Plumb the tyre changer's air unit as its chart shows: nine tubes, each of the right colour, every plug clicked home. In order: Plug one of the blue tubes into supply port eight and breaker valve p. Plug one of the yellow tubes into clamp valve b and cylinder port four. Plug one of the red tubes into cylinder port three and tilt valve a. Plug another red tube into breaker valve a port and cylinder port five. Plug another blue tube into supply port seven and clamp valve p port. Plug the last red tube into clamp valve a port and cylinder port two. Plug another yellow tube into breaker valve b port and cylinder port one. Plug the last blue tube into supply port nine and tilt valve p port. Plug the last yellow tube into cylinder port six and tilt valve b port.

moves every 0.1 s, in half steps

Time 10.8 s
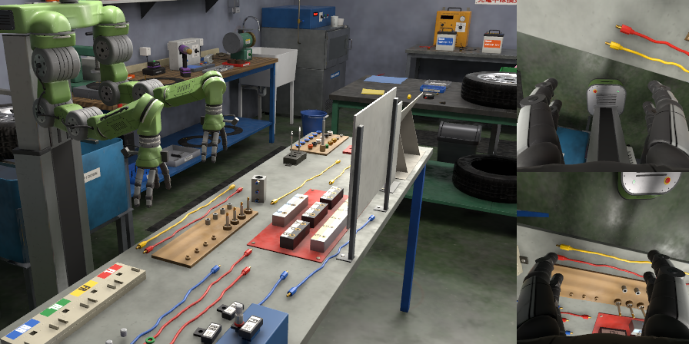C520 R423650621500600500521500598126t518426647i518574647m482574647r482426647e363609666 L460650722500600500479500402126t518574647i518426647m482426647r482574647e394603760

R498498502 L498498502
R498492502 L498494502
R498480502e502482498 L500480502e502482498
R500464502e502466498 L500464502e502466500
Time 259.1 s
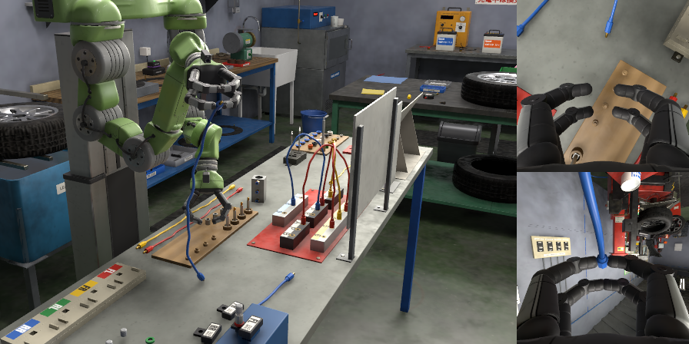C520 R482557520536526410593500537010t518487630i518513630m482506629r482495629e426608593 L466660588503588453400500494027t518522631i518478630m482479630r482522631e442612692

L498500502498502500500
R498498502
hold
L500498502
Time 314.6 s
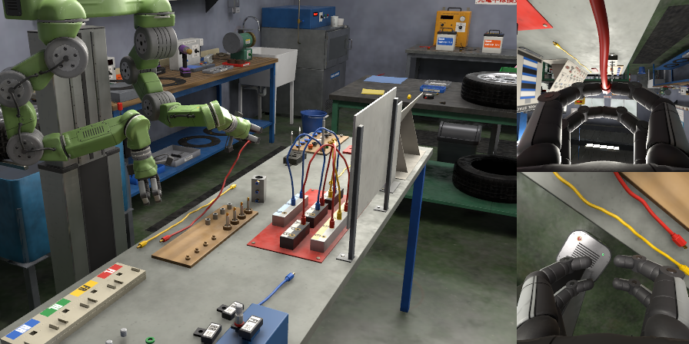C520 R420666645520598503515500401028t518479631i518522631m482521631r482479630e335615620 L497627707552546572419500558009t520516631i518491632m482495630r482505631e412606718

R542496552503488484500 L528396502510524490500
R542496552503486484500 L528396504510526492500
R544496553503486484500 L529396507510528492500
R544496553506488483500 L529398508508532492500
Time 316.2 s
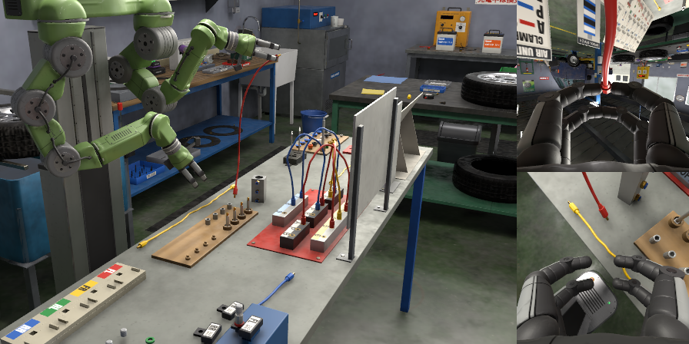C520 R450663680549584524544500410028t518479631i518522631m482521631r482479630e356624623 L516558711593526526473500596009t520516631i518491632m482495630r482505631e413601717

R503498505 L498486500
hold
R500500502
hold
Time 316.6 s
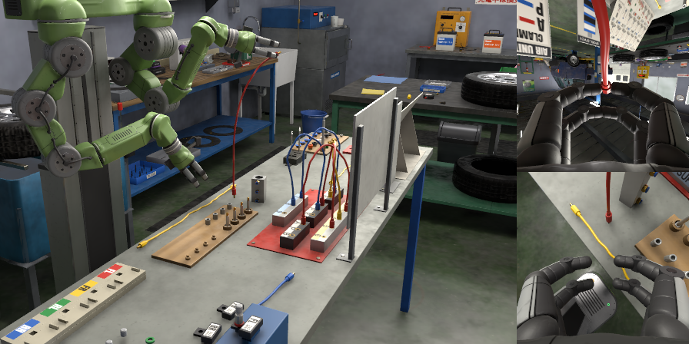C520 R451663681550583524544500410028t518479631i518522631m482521631r482479630e357624623 L516556711593526526473500596009t520516631i518491632m482495630r482505631e415601716

Lt498479485i501530474
Li501530474
Li501530474
Li501531474
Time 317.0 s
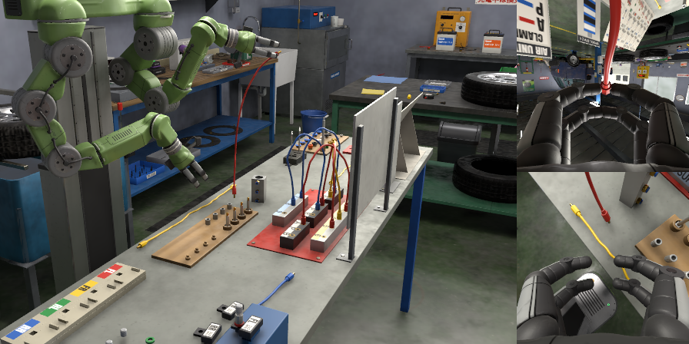C520 R451663681550583524544500410028t518479631i518522631m482521631r482479630e357624623 L516556711593526526473500596008t519515631i518491632m482495630r482505631e415601716

Li501531473
Li501531472
hold
hold
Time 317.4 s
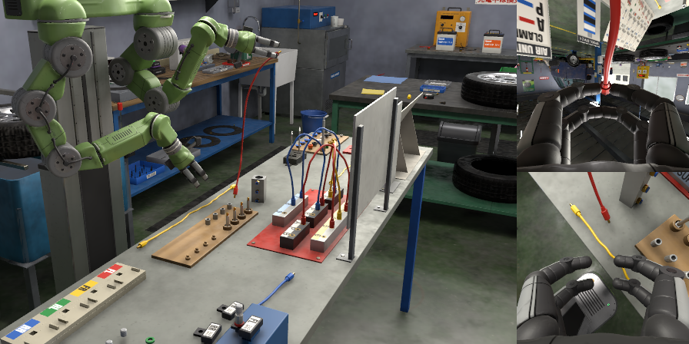C520 R451663681550583524544500410028t518479631i518522631m482521631r482479630e357624623 L516556711593526526473500596008t519515631i518491632m482495630r482505631e415601716

hold
R507502497497494503500
R517506498494488507500
R529510498489480512500
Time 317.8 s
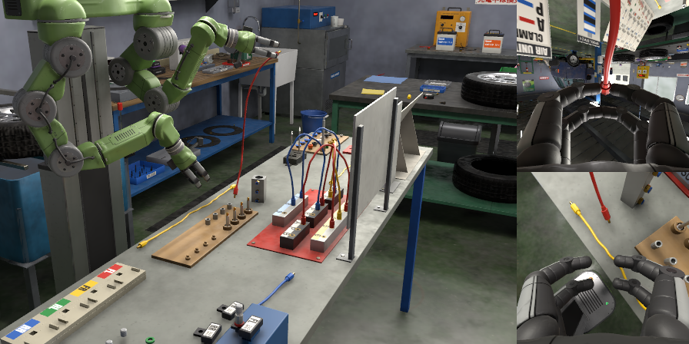C520 R452663681548584525547499412028t518479631i518522631m482521631r482479630e359625625 L515556711593526526473500596008t519515631i518491632m482495630r482505631e415601716

R535516498484474515500
R540516497480472514500
R540514497481470512500
R538514496481470510500
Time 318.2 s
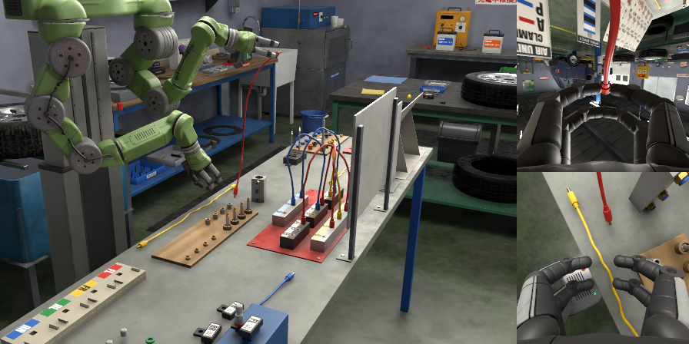C520 R460667680533592521565494425028t518479631i518522631m482521631r482479630e372624633 L516556711593526526473500596008t519515631i518491632m482495630r482505631e415601716

R538514494479472510500
R538514496478472507500
R539514499478470507500
R540520503480472506500
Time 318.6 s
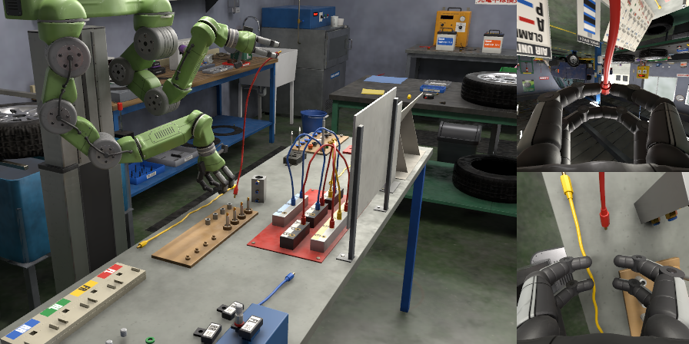C520 R468671679525596514579489439028t518479631i518522631m482521631r482479630e385622639 L516556711593526526473500596008t519515631i518491632m482495630r482505631e415601716

R542524513483474504500
R539532537487484501500
R533532554
R520520548
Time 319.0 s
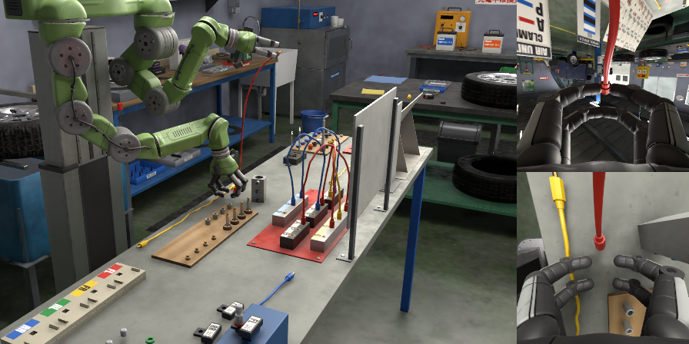C520 R477678686520598506587485454028t518479631i518522631m482521631r482479630e397620646 L516556711593526526473500596008t519515631i518491632m482495630r482505631e415601716

R510506529
R501498513
hold
hold
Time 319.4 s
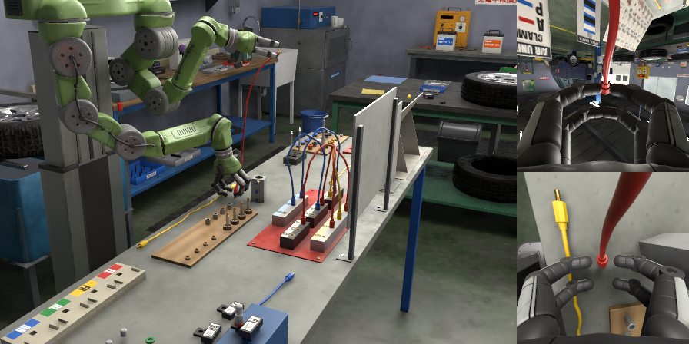C520 R479678690520598506587485454028t518479631i518522631m482521631r482479630e399619648 L516556712593526526473500596008t519515631i518491632m482495630r482505631e415601717

hold
hold
hold
hold
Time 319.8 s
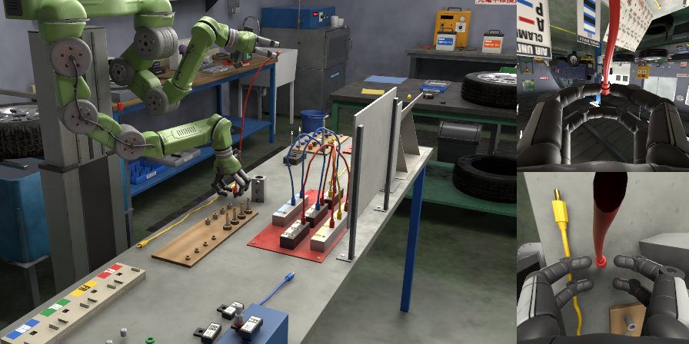C520 R479678690520598506587485453028t518479631i518522631m482521631r482479630e399619648 L516556711593526526473500596008t519515631i518491632m482495630r482505631e415601716

R497498497
hold
hold
hold
